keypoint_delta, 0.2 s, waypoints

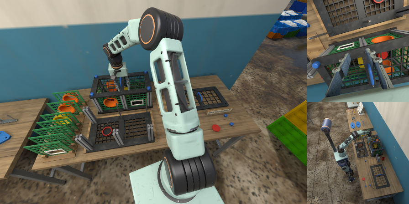R -202 559 595, -1 100 9, -99 0 -17, 50. Base. Head -20 50. Camera 817, 0 77 64, 100 0 0

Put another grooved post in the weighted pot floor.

R555500530501501496501501497 B500500500
